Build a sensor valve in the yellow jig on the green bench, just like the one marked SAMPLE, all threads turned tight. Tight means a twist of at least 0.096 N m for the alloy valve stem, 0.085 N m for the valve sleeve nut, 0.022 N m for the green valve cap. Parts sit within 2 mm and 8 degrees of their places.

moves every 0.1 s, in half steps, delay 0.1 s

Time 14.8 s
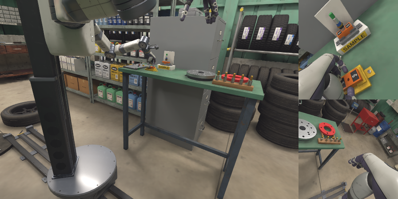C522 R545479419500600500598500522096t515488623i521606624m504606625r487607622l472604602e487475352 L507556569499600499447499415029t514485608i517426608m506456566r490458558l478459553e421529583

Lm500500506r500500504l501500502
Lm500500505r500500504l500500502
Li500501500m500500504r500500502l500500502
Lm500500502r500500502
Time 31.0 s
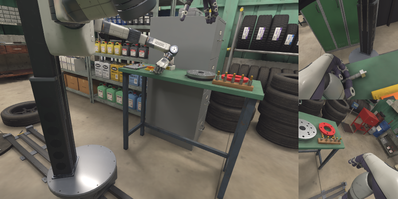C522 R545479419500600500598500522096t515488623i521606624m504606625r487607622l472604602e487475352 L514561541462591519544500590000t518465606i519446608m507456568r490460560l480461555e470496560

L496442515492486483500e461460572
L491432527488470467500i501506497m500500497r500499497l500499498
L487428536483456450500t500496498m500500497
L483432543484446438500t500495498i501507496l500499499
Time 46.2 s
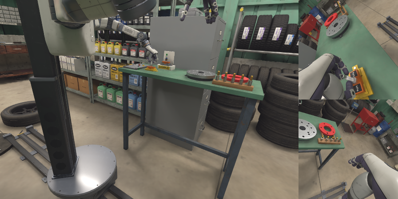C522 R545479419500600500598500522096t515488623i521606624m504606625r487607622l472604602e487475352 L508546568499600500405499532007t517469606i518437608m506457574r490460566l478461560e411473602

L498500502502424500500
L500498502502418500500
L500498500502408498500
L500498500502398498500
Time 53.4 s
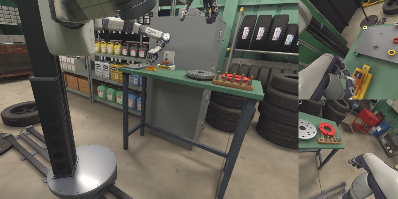C522 R545479419500600500598500522096t515488623i521606624m504606625r487607622l472604602e487475352 L507546567500600501591500541002t518466606i519443608m506455562r490457556l478458551e456478581

L502502502500406498500t500503500i500497500
L501500504500382498500t500500499i500497500m500501504r500501504l500501503e434502553
L501500504500378498500m500501506
L501498504500376500500i499498499r500502507l501502506e405494559
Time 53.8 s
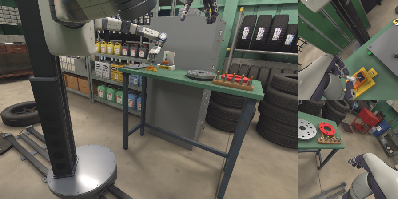C522 R545479419500600500598500522096t515488623i521606624m504606625r487607622l472604602e487475352 L508546567500600501553499585006t518469606i519439608m506456564r490458558l478459552e449479586

L500500502500376500500m500500506r500500504
Re500500502 L500498502500374498500t499501501m500500506r500499503l500500503e392486551
L500500502500376498500r500500502l500500502
L498498502499386496500l500500502
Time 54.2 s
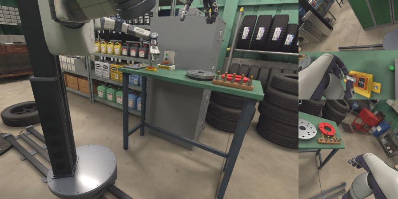C522 R545479419500600500598500522096t515488623i521606624m504606625r487607622l472604602e487475352 L508546568499600502466498594007t517469606i518437607m506456573r490458563l478460557e426477598

L498498500500394498500e424474520
L498500500500406498500i500501500m500500501r500501501
L500500500500416498500r500501501
L498502500500424498500r500501501
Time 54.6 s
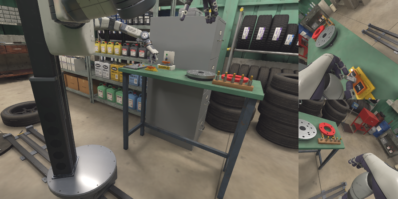C522 R544479419500600500598500522096t515488623i521606624m504606625r487607622l472604602e487475352 L508546568499600501421498561007t517469607i518437607m506456574r490459565l478461559e416473601

L500500500500430498500r500500501l501500501e480494503
L498500500500430500500e482512504
L498500500500426500500
L498498502500424500500
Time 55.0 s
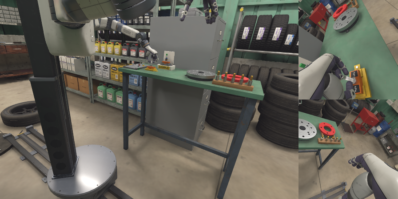C522 R545479419500600500598500522096t515488623i521606624m504606625r487607622l472604602e487475352 L507546568499600500401499513007t517469607i518437608m506457574r490459566l479461560e411473602

L500498502502416498500
L502500500502406498500
L502500500502394498500
L500500500500384500500e590494476
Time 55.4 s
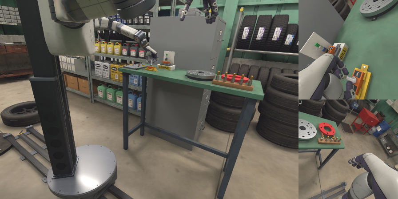C522 R544479419500600500598500522096t515488623i521606624m504606625r487607622l472604602e487475352 L507546568500600500410500456007t517469607i518437608m506457574r490459566l479461560e417475600

L500500498500378500500
L500498498502376500500e611496457
L500500498502378502500
L498500498502378502500e598508449
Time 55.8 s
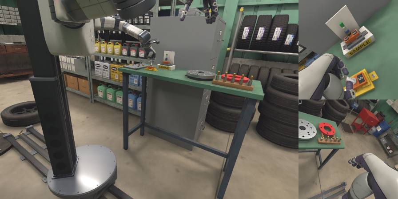C522 R545479419500600500598500522096t515488623i521606624m504606625r487607622l472604602e487475352 L507546568501600500469500405007t517469607i518437608m506457574r490459566l479461560e436474594

L497500496500376502500
Re500498500 L497502496500376502500e578506447
L499502496500390502500e562488453
L502500498500432502500
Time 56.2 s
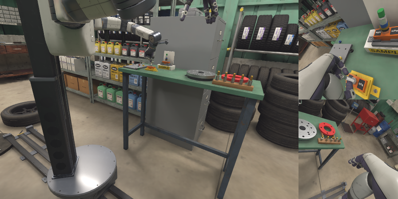C522 R545479419500600500598500522096t515488623i521606624m504606625r487607622l472604602e487475352 L507546567500600500544500410007t517469607i518437608m506457574r490459566l479461560e451475585

hold
hold
L498500500
Lt500496499i500503500
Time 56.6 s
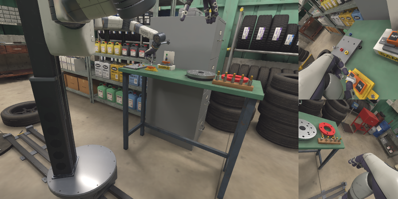C522 R544479419500600500598500522096t515488623i521606624m504606625r487607622l472604602e487474352 L507546567500600500555500416007t517469607i518437608m506457574r490459566l479461560e453474583

L500500500t500495499i500505500
L498500500t500495500e502486498
Li500505500e502484498
Li500505500
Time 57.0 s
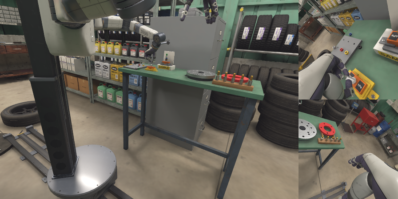C522 R545479419500600500598500522096t515488623i521606624m504606625r487607622l472604602e487474352 L506546567500600500555500416000t517465607i518442608m506457574r490459566l479461560e453472583

Lt500504500i500503500e502492498
Lt501501498i501501498l500500499
L500502500500512500500t501497497i501503497m500500497r500500498l500500498
L500500500500530500500t501494497i501504497r500500497l500500497
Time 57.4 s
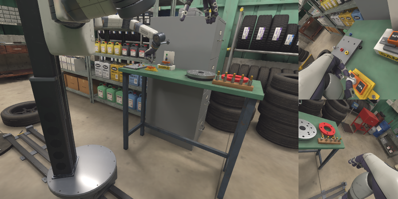C522 R545479419500600500598500522096t515488623i521606624m504606625r487607622l472604602e487474352 L506546567500600500554500416001t518467606i519444607m506456574r490459566l479461559e453471583

L500500502500562500500m500500497
L501500504500592500500i501506498m500500497r500500497l501500497
L501500504500614500500t500496499m500500497r500500497
L500500502500622500500t500495499m500500497l501499498
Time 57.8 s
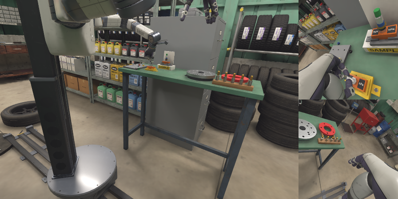C522 R545479419500600500598500522096t515488623i521606624m504606625r487607622l472604602e487474352 L506546568500600500503500400000t518465605i519444607m506456569r490460561l479460556e445470588

L500500502500622500500m500500497r500500497l500500498e408494550
Re505506505 L502500500498622500500t500494498i501506497m500500497l500500498
L502500502498622500500
L502502500498622500500m500500497r499499498l500499498
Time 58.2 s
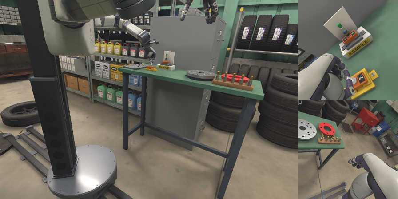C522 R544479419500600500598500522096t515488623i521606624m504606625r487607622l472604602e487474352 L507546568499600500438500422000t518465606i519444608m506456566r491460559l479460553e432469595

L500500502500612500500
L500500500500602500500
L502502500498592500500m500499499r500499499l500499499
L502502500498584500500e476494503
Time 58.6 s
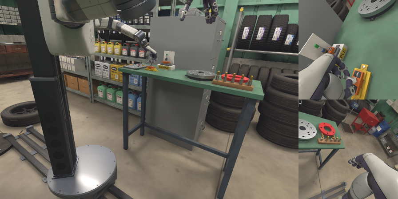C522 R545479419500600500598500522096t515488623i521606624m504606625r487607622l472604602e487475352 L507546568499600501401499489000t518465606i519444608m506456564r490459557l479459552e413472601

L502502502498576500500
L502502502500570500500r500499499e500502500
L502502502500570500500e502522502
L500500500500572500500
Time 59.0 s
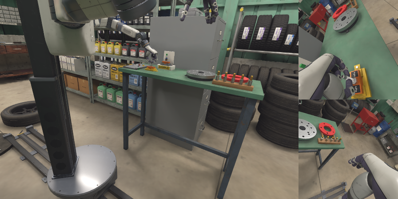C522 R545479419500600500598500522096t515488623i521606624m504606625r487607622l472604602e487475352 L507546568499600501405499531000t518464606i519444608m506455563r490458556l478458551e412471601

L500500500498574500500
L500500498498580500500
L502502498498592500500
L502502498500606500500
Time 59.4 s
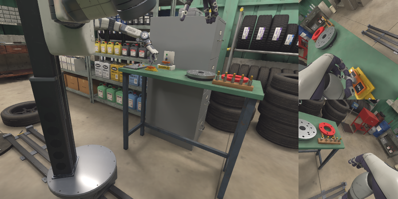C522 R545479419500600500598500522096t515488623i521606624m504606625r487607622l472604602e487475352 L507546568499600500431499572000t518464606i519444608m506455563r490458556l478458551e415475601

L500502498500618500500e595514469
L500500498500622500500
L500500498500622500500e607506454
L497500496500622502500
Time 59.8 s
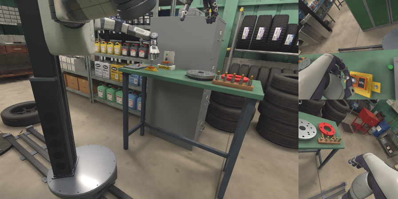C522 R545479419500600500598500522096t515488623i521606624m504606625r487607622l472604602e487475352 L508546567500600500509500600000t518464606i519444608m506455563r490458556l478458551e436479594

L498500498500622502500e597498443
L498500498500624502500
L498500500500624500500
L498500500500610502500e553494455
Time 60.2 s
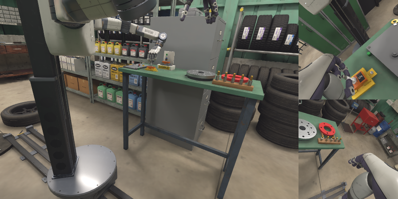C522 R545479419500600500598500522096t515488623i521606624m504606625r487607622l472604602e487475352 L507546567500600500577500563000t518464606i519444608m506455563r490458556l478458551e452479584

L498500500502568502500
L500498502502530500500
hold
hold
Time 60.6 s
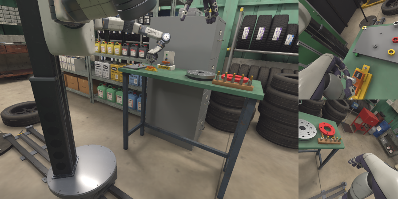C522 R545479419500600500598500522096t515488623i521606624m504606625r487607622l472604602e487475352 L507546567500600500593500537000t518464606i519444608m506455563r490458556l478458551e456478581

L500500500
Lt499495498r500499500
Lt500498499i500503499
Lt500501500i500499500r500501500
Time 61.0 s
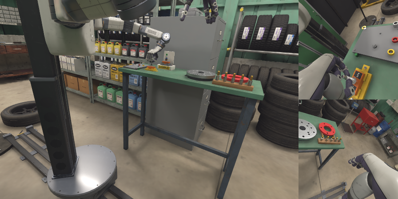C522 R545479419500600500598500522096t515488623i521606624m504606625r487607622l472604602e487475352 L507546567500600500593500537000t518465606i519444608m506455563r490457556l478458551e456478581

L500500500500492500500t500503500i500497500r500501500
L500500500500482500500t500505501i500495500
L500502500500452500500
L500502502500418500500t500501500i499496500m500500502r500500501l500501501e464504531
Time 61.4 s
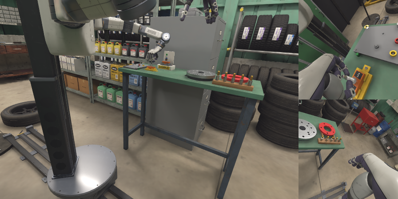C522 R545479419500600500598500522096t515488623i521606624m504606625r487607622l472604602e487475352 L507546567500600501587500549006t518469607i519440608m506455563r490458556l478458551e454479582

L500500502500392500500m500501506r500502503l500502504
L501500504500380500500m500502507r500501506l500501503
L502500502500378498500t499500500m500501507r500501504l501501506e411498558
L500500502500378498500m500500505r500500503
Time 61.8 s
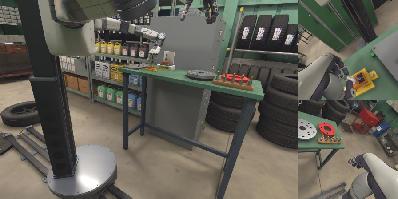C522 R545479419500600500598500522096t515488623i521606624m504606625r487607622l472604602e487475352 L507547567499600501532499595006t518468607i518438608m506457570r490459561l478460555e442479591

L500498502500380498500r500500502
Re500500502 L500498502500380498500r500500502l500500502e395488544
L500498502500384498500m500500501r500500502
L500500502500392498500m500500501r500500502e416476523
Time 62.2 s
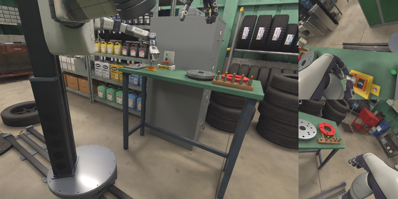C522 R545479419500600500598500522096t515488623i521606624m504606625r487607622l472604602e487475352 L508546568499600501465498594007t517469607i518437608m506457573r490460563l479461559e427478598

L498500500500400498500r500500502
L498500500500414498500
L498498500500424498500e468476504
L500500500500428498500e478484503
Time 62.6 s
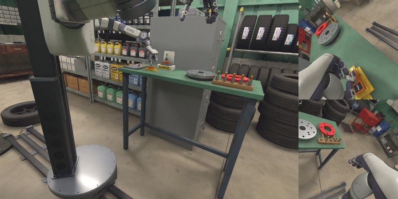C522 R544479419500600500598500522096t515488623i521606624m504606625r487607622l472604602e487475352 L507546568499600501417499556007t517469607i518437608m506457574r490460565l479461559e414474601

L500500498500428500500e480502505
L498502498500428500500
L498500502500426500500
L501498504502420498500
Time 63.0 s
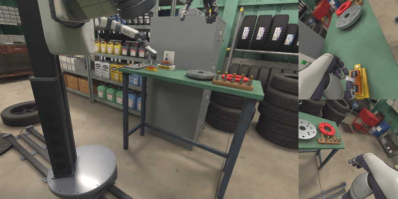C522 R544479419500600500598500522096t515488623i521606624m504606625r487607622l472604602e487475352 L507547568499600500400499506007t517469607i518437608m506457574r490460566l479461559e411473602

L500498502502410498500
L502498500502402498500
L500500500500392500500
L500500500500382500500
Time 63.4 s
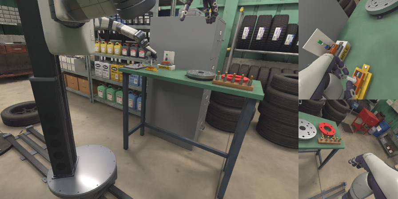C522 R544479419500600500598500522096t515488623i521606624m504606625r487607622l472604602e487475352 L507546568500600500410500456007t517469607i518437608m506457574r490460566l479461559e415474601

L500500500502378500500e606500464
L500500498502378500500
L497500496502380502500e601502452
L497500496500380502500
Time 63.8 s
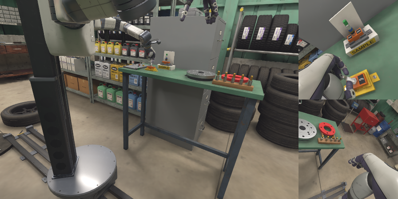C522 R545479419500600500598500522096t515488623i521606624m504606625r487607622l472604602e487475352 L507546568501600500477500403007t517469607i518437608m506457574r490460566l479461559e438476593

L497502496500380502500e580514451
L499502496500390502500e568500453
L500500498500432502500
hold
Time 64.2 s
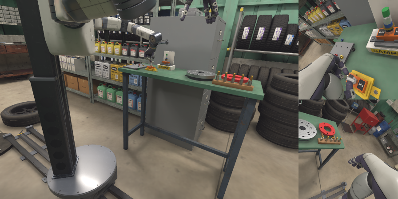C522 R545479419500600500598500522096t515488623i521606624m504606625r487607622l472604602e487474352 L506546567500600501543501410007t517469607i518437608m506457574r490460566l479461559e450476585

L498500500500494500500
L500500500
L500500500500500500500
L502500500t500498500i500503500
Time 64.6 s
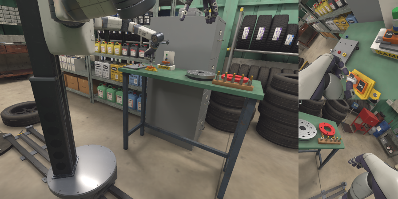C522 R544479419500600500598500522096t515488623i521606624m504606625r487607622l472604602e487475352 L506546567500600501545501411007t517469607i518437608m506457574r490460566l479461559e451476585

Lt500495500i500505500
L502500500i500505500
Li500505500
Li501506500
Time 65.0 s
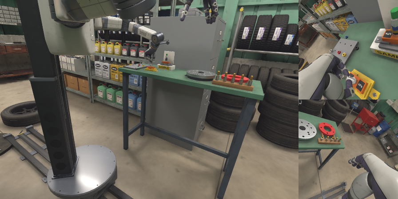C522 R545479419500600500598500522096t515488623i521606624m504606625r487607622l472604602e487475352 L506546567500600501545501411001t517465607i518442608m506457574r490460566l479461559e451476585

Lt500502499i500502499
L500502500t501500498i501503498m500500499r500500499l500500499
L500502500500512500500t501496496i501504496m500500497r500500497l500500497
L500502500500528500500t501495497l501500497
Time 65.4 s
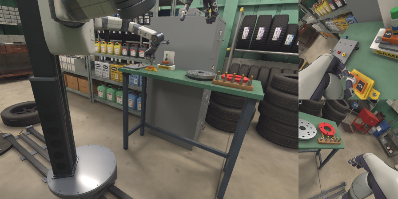C522 R545479419500600500598500522096t515488623i521606624m504606625r487607622l472604602e487475352 L506547567500600501543501410000t518465606i519444607m506457573r490460564l478460558e451476585

L500500502500558500500t501494498i501506498m500500497r500500497e472484520
L500500502500590500500t500494498m500500497r500500497l501499498
L500500502498612500500m500500497l500500498
L502500502498620500500i501506497m500500497r500500497l500500498e415484547
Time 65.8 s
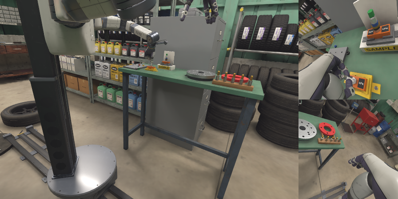C522 R545479419500600500598500522096t515488623i521606624m504606625r487607622l472604602e487475352 L507546568500600501503501400000t518465606i519445608m506457569r490460561l479460555e446474588

L502500502500622500500m500500497r500500497l500500498
L502500502500622500500
L502502500500620502500m500500497r499499498l500499498e398502538
L502500500498622500500
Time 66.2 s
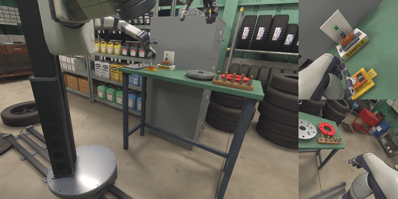C522 R545479419500600500598500522096t515488623i521606624m504606625r487607622l472604602e487475352 L507547568499600501424500435000t518465606i519445608m506457566r490460558l479460553e424472599

L502500500498612500500
L502500502498598500500t500495498m500499498r500499499l500499499
L502502500498588500500e463496507
L502500500498580500500
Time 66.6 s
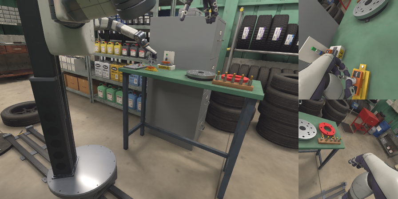C522 R544479419500600500598500522096t515488623i521606624m504606625r487607622l472604602e487475352 L507547568499600501401499490000t518465606i519445608m506456563r490459557l478459552e414473601

L502500500500576498500r500499499
L502500502500574500500
L502500502500574500500e508520501
L502500500500578500500
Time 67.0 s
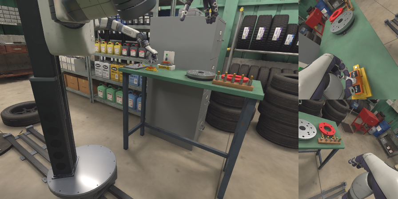C522 R545479419500600500598500522096t515488623i521606624m504606625r487607622l472604602e487475352 L508546568499600501410499543000t518465606i519445608m506456563r490458556l478458551e412474601

L500502498498582500500
L499500496498594500500
L501500496498608500500
L501500496498618500500e593514474
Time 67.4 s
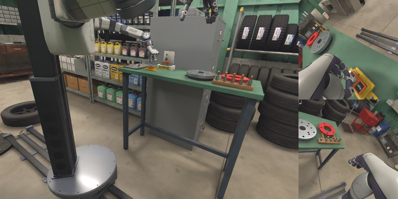C522 R544479419500600500598500522096t515488623i521606624m504606625r487607622l472604602e487475352 L508547568499600501442499581000t518465606i519445608m506456563r490458556l478458551e417477601

L501500496500622500500
L500500498500622500500
L500500498500622500500e604504448
L498500498500624502500
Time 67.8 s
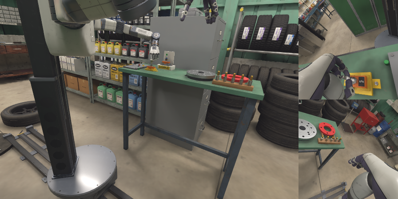C522 R545479419500600500598500522096t515488623i521606624m504606625r487607622l472604602e487475352 L508547567500600500516500599000t518465606i519445608m506456563r490458556l478458551e435480594

L500498500502622502500
L500500500502600502500e566496451
L500500500502558502500
hold
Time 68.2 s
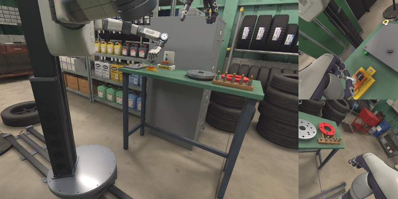C522 R545479419500600500598500522096t515488623i521606624m504606625r487607622l472604602e487474352 L508546566499600499578501563000t518465606i519445608m506456563r490458556l478458551e452480583

Lt500496498m500499500r500499500
Lt500497499i501504497
Lt499499500i500503498m500500501r500500501
Lm500501502r500501502l501501501
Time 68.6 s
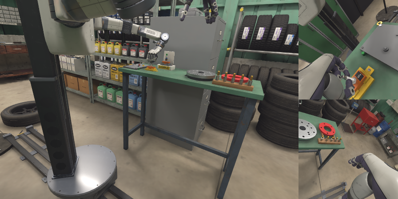C522 R545479419500600500598500522096t515488623i521606624m504606625r487607622l472604602e487474352 L507547567499600500579500562000t518465606i519444608m506455563r490457556l478458551e453480583

Lm500501503l501501502
Lt500498499
Lt500499500i500501500m500499500r500500499l500499500
Lt500501500i500499500m500500498r500499499l500500499
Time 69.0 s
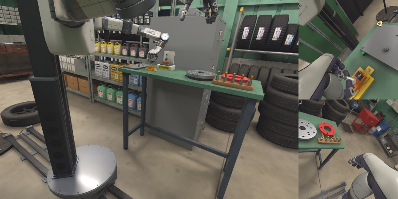C522 R544479419500600500598500522096t515488623i521606624m504606625r487607622l472604602e487474352 L507546567499600501579500562000t518465606i519444608m506456565r490458558l479459553e453480583

Lt500503500i500497500m500500498l500500499
Lt500505500i500495500m500500499l500500499
Lt500510501i499488499m500501504r500501502l500501502
Lt500506500i499491500m500501507l500501503
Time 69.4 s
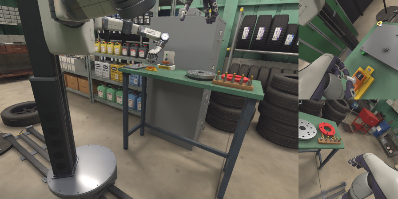C522 R545479419500600500598500522096t515488623i521606624m504606625r487607622l472604602e487474352 L507546567499600501579500562006t518469606i519440608m506456564r490457557l478459552e453480583

Lt500503500m500501507r500503504
L500500500500496500500m500500506r500501506l501502503
L500502500500470498500m500500504l501502503
L500502502500438498500l501501503
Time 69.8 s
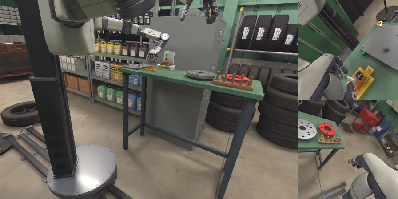C522 R545479419500600500598500522096t515488623i521606624m504606625r487607622l472604602e487474352 L508546567499600501577500563014t518474607i518433608m506457572r491460563l479461556e453480583

L501504504500408500500t499499500r500500502e443502542
L501504504500394500500m500500501
L503506504500386500500l500500501
L502506502500386498500l500500501e402496551
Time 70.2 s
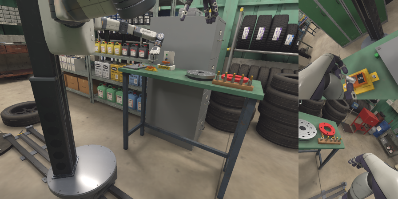C522 R545479419500600500598500522096t515488623i521606624m504606625r487607622l472604602e487474352 L508548567499600501520499598013t517473607i518433608m506457574r491460565l479462558e439481592

L502508502500384498500
L500510502500384498500l500499501
Re500500502 L499514504500388498500e411486530
L499518504502392498500e426476520
